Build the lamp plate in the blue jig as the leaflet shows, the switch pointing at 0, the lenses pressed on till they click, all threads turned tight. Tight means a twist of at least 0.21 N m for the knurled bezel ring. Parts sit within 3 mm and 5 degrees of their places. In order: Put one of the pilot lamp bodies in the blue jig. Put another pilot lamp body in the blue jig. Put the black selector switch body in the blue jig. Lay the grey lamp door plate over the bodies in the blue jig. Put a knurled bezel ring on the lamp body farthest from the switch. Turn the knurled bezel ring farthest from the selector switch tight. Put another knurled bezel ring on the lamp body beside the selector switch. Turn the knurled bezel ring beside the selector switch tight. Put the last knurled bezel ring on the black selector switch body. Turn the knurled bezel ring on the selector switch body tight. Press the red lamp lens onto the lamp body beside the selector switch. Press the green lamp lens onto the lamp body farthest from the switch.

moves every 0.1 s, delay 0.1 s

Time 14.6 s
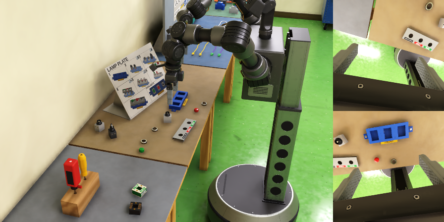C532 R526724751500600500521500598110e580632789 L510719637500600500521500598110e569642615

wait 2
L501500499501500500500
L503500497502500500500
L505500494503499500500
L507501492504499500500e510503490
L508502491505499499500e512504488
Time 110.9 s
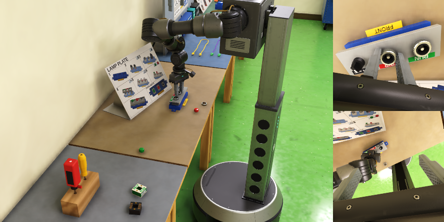C532 R517669794500600500553500585110e575575821 L520779753500600499416500445029e486672718

L499501501500558500500
L499501501500557500500e500502499
L499501501500557500500e500501500
L499501501500557500500
L499501501500558500500e500502499
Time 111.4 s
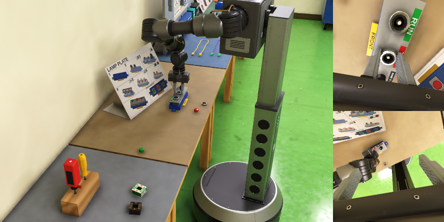C532 R516670794500600500553500585110e575575821 L520779753500600499410500543029e486672719

L500500501500557500500
L500500501501558500500e500502499
L500500501501558500500e500501499
L500500501500558500500
L500500501500554500500
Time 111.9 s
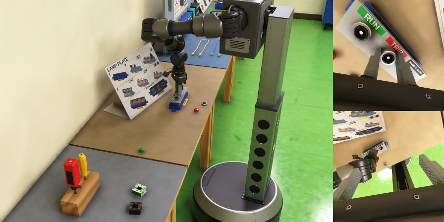C532 R516669794500600500553500585110e575575821 L520779753500600500489500599029e486672719

L500500501500535500500
hold
L500500500500503500500
hold
hold
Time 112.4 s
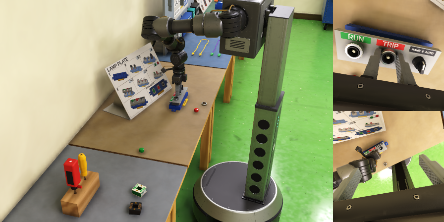C532 R516670794500600500553500585110e575575821 L520779754500600500530500595029e486671720

hold
L500500500500500500510
L500500500500500500508
hold
hold
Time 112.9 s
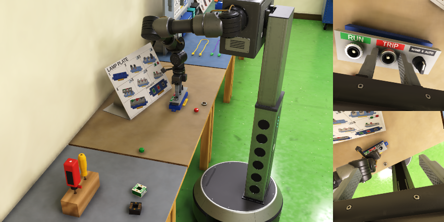C532 R516670794500600500553500585110e575575821 L520779754500600500530500595039e486671720

L501500500500487501500
L501500500500466501500
L500500500500449500500
L499500500500443500500
L500500500500442500500
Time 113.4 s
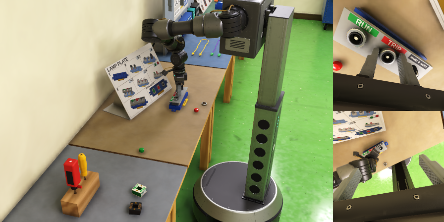C532 R516670794500600500553500585110e575575821 L520779754500600500470500595037e486675717

L500500500500442500500
L500500500500443500500
L500500500500443501500e500509494
L501500500500442501500
L500500500500442501500
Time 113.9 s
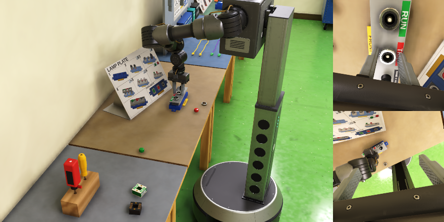C532 R516670794500600500553500585110e575575821 L520779754500600500403500525037e486680713

L500500500500442500500
L500500500500442500500
L500500500500442500500
L501500500500442501500e501503499
L501500500500442501500e500497503
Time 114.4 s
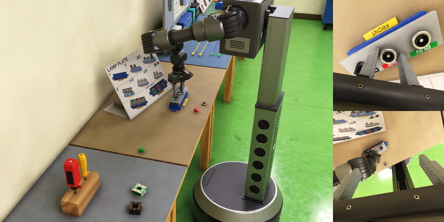C532 R516669794500600500553500585110e575575821 L520779754500600500429500430037e486685709

L501499500500442501500
L500499500500441500500e500501499
L500500500500442500500e499497501
L499500500500442500500
L500500500500443500500e500501500
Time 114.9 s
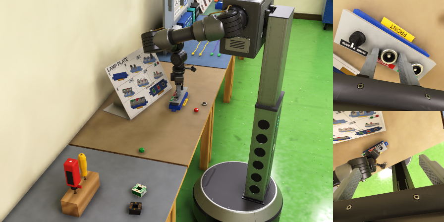C532 R516670794500600500553500585110e575575821 L520779754500600500523500403037e486685710

L500500500500443500500e500499501
L501500500500443500500
L501499500500442500500e500497502
L500500499500442500500e500496503
L499499500500442501500
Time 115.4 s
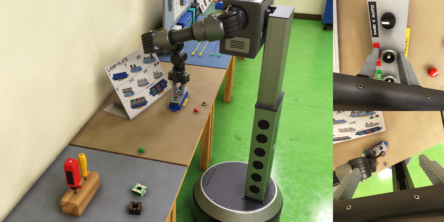C532 R516669794500600500553500585110e575575821 L520779754500600500595500469037e486684710

L500500500500442500500e500500500
L501500500500442500500e500498502
L500500500500443500500
L500499500500455500463
L500500500500476500500
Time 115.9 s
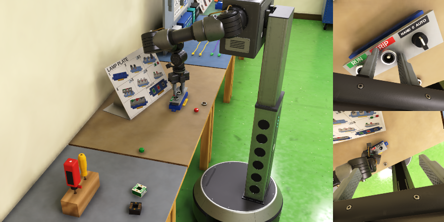C532 R516670794500600500553500585110e575575821 L520779754500600500580500560037e487686709

hold
hold
L500500500500500500500
hold
L500500500500512500500
L500500500500534500500e499493505
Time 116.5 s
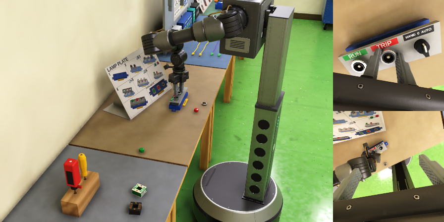C532 R516670794500600500553500585110e575575821 L520779754500600500577500564029e487686709

L500500500500551500500
L500500500500557500500
L500500500500557500500e499488508
L500500500500557500500
L499500500500558500500
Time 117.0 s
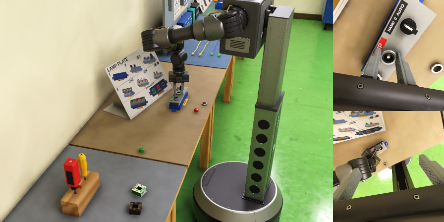C532 R516669794500600500553500585110e575575821 L520779754500600500598500480029e486681712

L499500500500558500500
L499500500500557500500e500487510
L499500500500558500500
L499500500500557500500
L499500501500558501500
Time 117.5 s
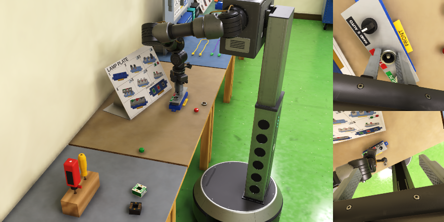C532 R516670794500600500553500585110e575575821 L520779754501600500535500406029e485675716

L499500501500558501500
L498500501500558500500e501497504
L498500501500557500500
L498500501501557500500e500498501
L499500501501558501500e500500500
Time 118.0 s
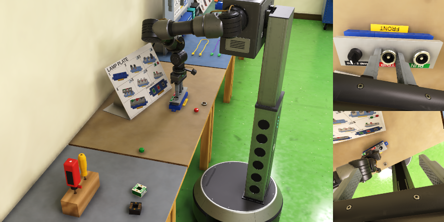C532 R516669794500600500553500585110e575575821 L520779753501600499438500421029e486673718

L499500501501558501500
L499500501500558500500e500502499
L499500501500557500500
L499500501500557500500e500500500
L499500501500558500500e500501499
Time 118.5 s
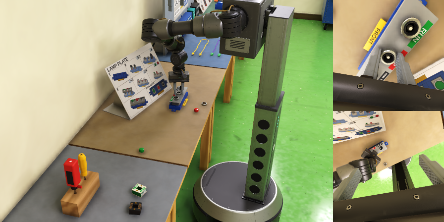C532 R516670794500600500553500585110e575575821 L520779753500600500401500512029e486673718

L499500501500557500500
L499500501501558500500e500502498
L500500501501558500500
L500500501500558500500
L500500501500557500500
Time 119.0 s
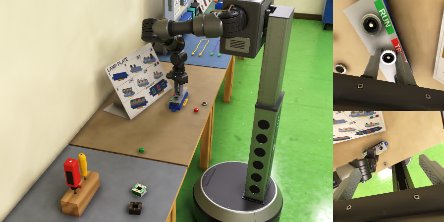C532 R516670794500600500553500585110e575575821 L520779753500600500458500591029e486672719

L500500501500558500500
L500500501500546500500
L500500501500524500500
hold
hold
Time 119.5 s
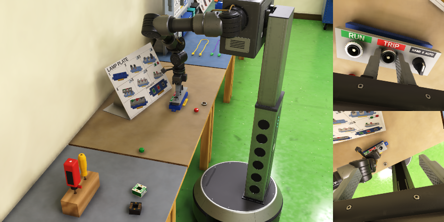C532 R516670794500600500553500585110e575575821 L520779754500600500528500596029e486668722

hold
L500500500500500500510
L500500500500500500508
hold
hold
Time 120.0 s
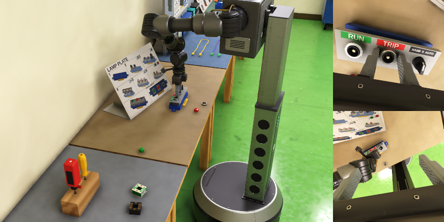C532 R516670794500600500553500585110e575575821 L520779754500600500528500596037e486669722

L500500500500496501500
L500500500500477501500
L501499500500456500500
L500500500500445500500
L500500499500442500500
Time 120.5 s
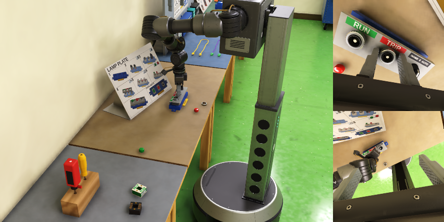C532 R516669794500600500553500585110e575575821 L520779754500600500478500598037e486672719

L500500500500442500500
L500500500500442501500
L500500500500442501500e500510494
L501500500500442501500
L500500500500442500500
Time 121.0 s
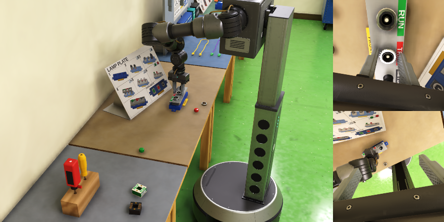C532 R516670794500600500553500585110e575575821 L520779754500600500405500532037e486678715

L500500500501442500500
L500500500500442501500
L500500500500441501500
L500500500500442500500e501508495
L500500500500442500500
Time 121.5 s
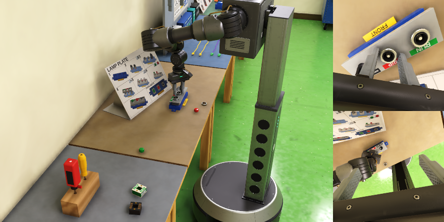C532 R516670794500600500553500585110e575575821 L520779754500600500424500435037e486683711

L501499500500442500500
L501500500500445501463e501501501
L500500500500465501500
L500500500500486500500
hold
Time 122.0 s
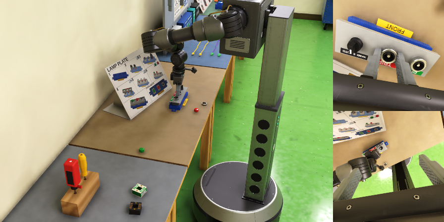C532 R516669794500600500553500585110e575575821 L520779754500600500486500401029e486685710

L500500500500504500500e499495503
L500500500500521500500
L500500500500539500500
L500500500500548500500
L500500500500550500500
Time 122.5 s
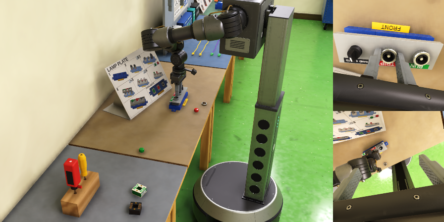C532 R516670794500600500553500585110e575575821 L520779754500600500445500417029e486682712

L500500500499550500500
L500500500499551500500
L500500500500551500500e500488509
L500500500500551500500
L499500500500551500500
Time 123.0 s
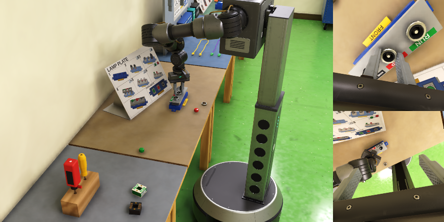C532 R516670794500600500553500585110e575575821 L520779754500600500400500491029e486676715

L499500500500551500500
L499500500500551500500
L499500500500551500500
L499500500500551500500e501498503
L498500500500548501500
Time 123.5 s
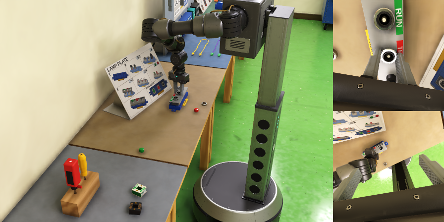C532 R516669794500600500553500585110e575575821 L520779754501600500431501572029e486673718

L499500500500532501500
L499500501
hold
hold
L500500501500511500500
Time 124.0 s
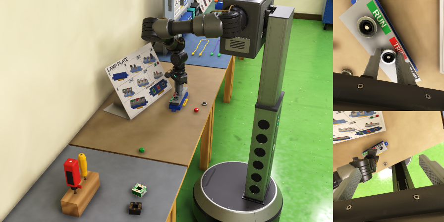C532 R516669794500600500553500585110e575575821 L520779753500600500453500588029e486672719

L500500501500522500500e499503497
L499500501500528500500e499507494
L499500501501527500500
L499500501501518500500
L500500501500508500500
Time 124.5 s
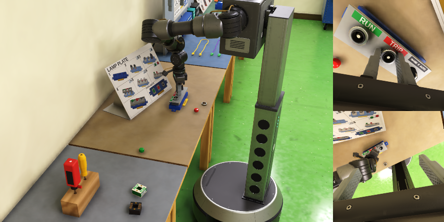C532 R516669794500600500553500585110e575575821 L520779753500600500489500599029e486673718

hold
hold
hold
L500500501500500500511
hold
hold
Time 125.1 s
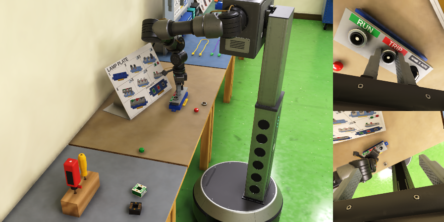C532 R516669794500600500553500585110e575575821 L520779754500600500491500600033e486673718

hold
hold
hold
L501494499500499500500
L502485499500498500500
L507480499500487500500
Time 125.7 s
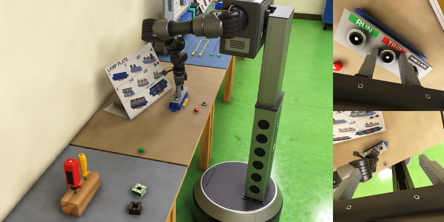C532 R516670794500600500553500585110e575575821 L520778754500600500490500599040e485671718

L516481497500469500500
L525486494500455500504
L529492492500448500500
L529496492500445500500e508510512
L529498493500444501500
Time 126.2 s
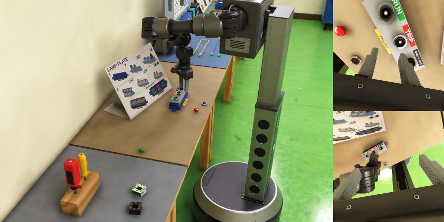C532 R516670794500600500553500585110e575575821 L530770751500600500432500573044e487673721

L530500492500444501500
L530501493500445500500
L529503492500444500500
L529505493500444500500e518507526
L529513492500445500500e520509527
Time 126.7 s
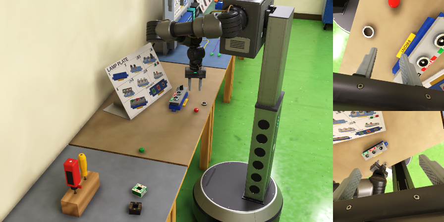C532 R516670794500600500553500585110e575575821 L545771748500600500401500484044e493679730

L527523493500448500500e521521519
L522530494500458500500e517532506
L513529497500475500500e511530497
L504521498500490500500
L500511498
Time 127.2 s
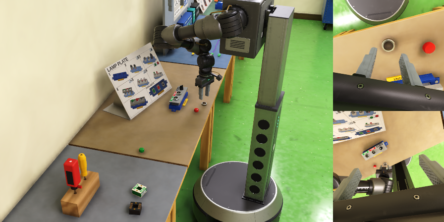C532 R516670794500600500553500585110e575575821 L556783745500600500434500425044e500691734

hold
hold
L501499501
L501501501
L501508500
